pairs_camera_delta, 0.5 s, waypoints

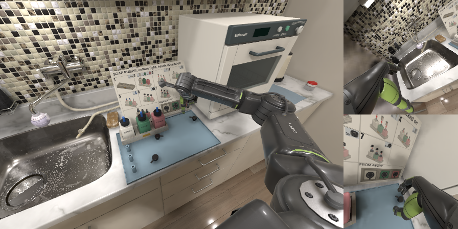R 69 -33 709, 0 76 65, 34 -61 72, 41, tips 15 19 124, 24 75 125, 6 74 126, -10 40 66, -22 39 60. L -532 89 103, 0 75 66, 47 58 -67, 96, tips 15 12 123, 21 -106 124, 4 -106 125, -13 -107 122, -28 -104 102. Base. Head -28 41. Camera 1404, 0 -75 -66

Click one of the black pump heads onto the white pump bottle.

R: position x=+65 y=+33 z=+51 rotation rx=+0.4 ry=+0.7 rz=+0.3 grip=+1 thumb thumb_x=+0 thumb_y=+0 thumb_z=+0 index index_x=+0 index_y=+0 index_z=+0 middle middle_x=+0 middle_y=+0 middle_z=+0 ring ring_x=+0 ring_y=+0 ring_z=+0 little little_x=+1 little_y=+0 little_z=+0 | L: position x=+1 y=+0 z=+0 rotation rx=+0.0 ry=-0.1 rz=+0.1 | base forward=+0 left=+0 turn_left=+0.0
